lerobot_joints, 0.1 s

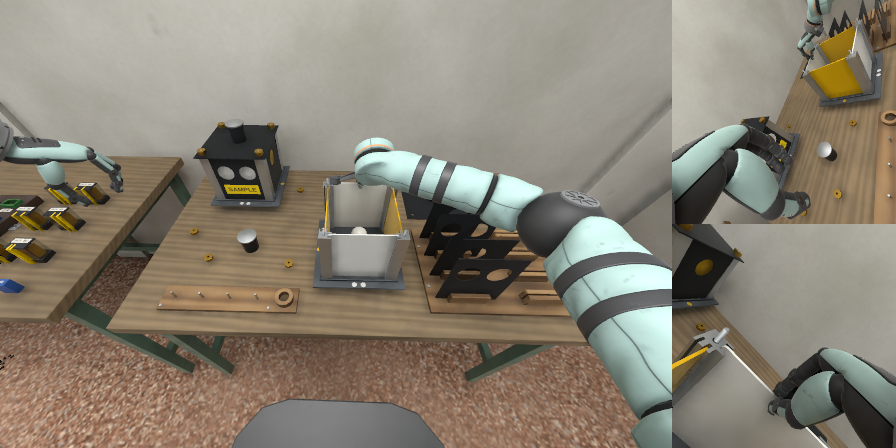R joints 82 32 -70 77 58 -79 94, 655 -43 984, 21 0 -98, 98 0 21, 0, tips 12 34 103, 18 42 105, 2 44 104. L joints 61 111 -53 103 144 -65 -11, 438 426 1122, 0 0 -100, -82 57 0, 34, tips 13 -16 104, 18 -63 106, 3 -62 105. Torso joints 268. Base. Head 2 42. Camera 128 5 1395, 67 2 -74, 3 -100 0
{"right_j1.pos": 81.7, "right_j2.pos": 31.5, "right_j3.pos": -69.6, "right_j4.pos": 76.7, "right_j5.pos": 58.0, "right_j6.pos": -79.1, "right_j7.pos": 93.6, "right_grip.pos": 0, "right_thumb_x.pos": 12.3, "right_thumb_y.pos": 34.1, "right_thumb_z.pos": 103.4, "right_index_x.pos": 17.6, "right_index_y.pos": 42.4, "right_index_z.pos": 105.4, "right_middle_x.pos": 2.4, "right_middle_y.pos": 43.5, "right_middle_z.pos": 104.4, "left_j1.pos": 61.5, "left_j2.pos": 111.4, "left_j3.pos": -52.9, "left_j4.pos": 103.1, "left_j5.pos": 143.9, "left_j6.pos": -65.2, "left_j7.pos": -10.5, "left_grip.pos": 42, "left_thumb_x.pos": 12.8, "left_thumb_y.pos": -15.9, "left_thumb_z.pos": 104.3, "left_index_x.pos": 17.6, "left_index_y.pos": -63.1, "left_index_z.pos": 105.9, "left_middle_x.pos": 3.3, "left_middle_y.pos": -62.2, "left_middle_z.pos": 105.0, "t1.pos": 268.4, "forward.pos": 0.0, "left.pos": 0.0, "turn_left.pos": 0.0, "pan.pos": 1.9, "tilt.pos": 41.8}

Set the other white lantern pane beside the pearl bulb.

{"right_j1.pos": 81.1, "right_j2.pos": 31.2, "right_j3.pos": -69.8, "right_j4.pos": 76.4, "right_j5.pos": 57.1, "right_j6.pos": -78.5, "right_j7.pos": 93.7, "right_grip.pos": 0, "right_thumb_x.pos": 19.7, "right_thumb_y.pos": 73.0, "right_thumb_z.pos": 75.5, "right_index_x.pos": 14.6, "right_index_y.pos": 12.4, "right_index_z.pos": 85.4, "right_middle_x.pos": 4.9, "right_middle_y.pos": 29.7, "right_middle_z.pos": 96.2, "left_j1.pos": 61.5, "left_j2.pos": 111.4, "left_j3.pos": -52.9, "left_j4.pos": 103.2, "left_j5.pos": 143.9, "left_j6.pos": -65.2, "left_j7.pos": -10.6, "left_grip.pos": 42, "left_thumb_x.pos": 13.2, "left_thumb_y.pos": -15.6, "left_thumb_z.pos": 104.4, "left_index_x.pos": 17.5, "left_index_y.pos": -63.1, "left_index_z.pos": 105.9, "left_middle_x.pos": 3.4, "left_middle_y.pos": -62.0, "left_middle_z.pos": 105.0, "t1.pos": 268.5, "forward.pos": 0.0, "left.pos": 0.1, "turn_left.pos": 0.0, "pan.pos": 2.0, "tilt.pos": 41.8}
